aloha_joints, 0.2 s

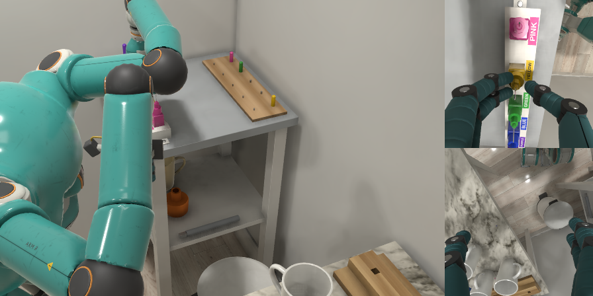R joints 124 75 -37 127 130 -115 4, 331 -184 191, 0 0 -100, 0 100 0, 126, tips 0 -75 146, 12 74 147, -12 74 147. L joints 149 -4 85 143 -123 -93 -86, 274 353 104, 0 -1 -100, -91 -42 0, 14, tips 0 16 145, 12 -15 146, -12 -15 147. Torso joints 311. Base. Camera 467 -889 847, 1 80 -60, 100 0 2
[2.597, -0.066, 1.482, 2.496, -2.151, -1.616, -1.507, 0.11, 0.000, 0.016, 0.145, 0.012, -0.015, 0.146, -0.012, -0.015, 0.147, 2.156, 1.302, -0.650, 2.219, 2.272, -2.006, 0.074, 1.00, 0.000, -0.075, 0.146, 0.012, 0.074, 0.147, -0.012, 0.074, 0.147, 0.311, 0.000, 0.000, 0.000]

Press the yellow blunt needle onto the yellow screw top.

[2.606, -0.076, 1.469, 2.480, -2.169, -1.632, -1.487, 0.11, 0.000, 0.016, 0.145, 0.012, -0.016, 0.146, -0.012, -0.015, 0.147, 2.156, 1.302, -0.650, 2.219, 2.272, -2.006, 0.074, 1.00, 0.000, -0.075, 0.146, 0.012, 0.074, 0.147, -0.012, 0.074, 0.147, 0.311, 0.000, 0.000, 0.000]
